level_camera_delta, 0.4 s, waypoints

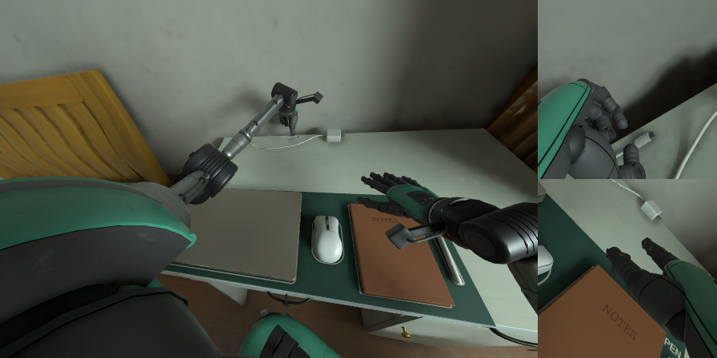R 217 406 225, -1 99 14, -8 -14 99, 49, tips 68 88 87, 34 146 93, 6 157 98, -23 148 93, -49 124 82. L 40 419 662, -1 100 -2, -13 -2 -99, 9, tips 18 -29 107, 18 -64 107, 6 -43 75, -10 -40 66, -21 -39 60. Base. Head 39 35. Camera 1197, -11 71 69, 99 15 0

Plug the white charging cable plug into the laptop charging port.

R500500500500500500501t500500500i500500500m500500500r500500500l500500499 L502528503501499500501t500500499i500500500m500500500r500500500l500500500 B500500500
